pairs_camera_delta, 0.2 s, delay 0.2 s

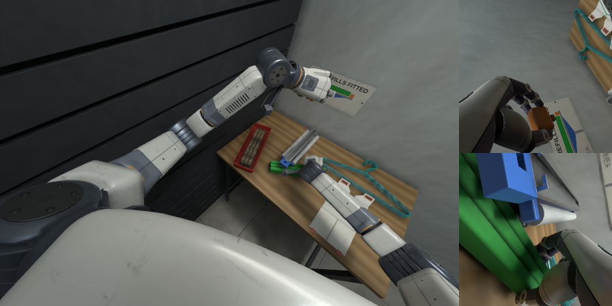R 407 89 762, 50 53 68, 17 -84 52, 50, tips 17 11 127, 24 76 127, 4 76 126, -10 40 66, -22 39 60. L 282 -198 516, 48 -22 85, -83 -43 35, 33, tips 20 -25 126, 26 -73 126, 3 -72 124, -10 -40 66, -22 -39 60. Base. Camera 708, 0 -59 -81

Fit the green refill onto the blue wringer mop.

R: position x=-3 y=-2 z=-13 rotation rx=+1.1 ry=-5.8 rz=+0.4 grip=-15 thumb thumb_x=+4 thumb_y=+40 thumb_z=-8 index index_x=-2 index_y=-19 index_z=-4 middle middle_x=+0 middle_y=-17 middle_z=-6 ring ring_x=+0 ring_y=+0 ring_z=+0 little little_x=+0 little_y=+0 little_z=+0 | L: position x=+0 y=+0 z=+1 grip=-15 thumb thumb_x=+4 thumb_y=-48 thumb_z=-22 index index_x=-3 index_y=+23 index_z=-7 middle middle_x=+1 middle_y=+21 middle_z=-8 ring ring_x=+0 ring_y=+0 ring_z=+0 little little_x=+0 little_y=+0 little_z=+0 | base forward=+0 left=+0 turn_left=+0.0
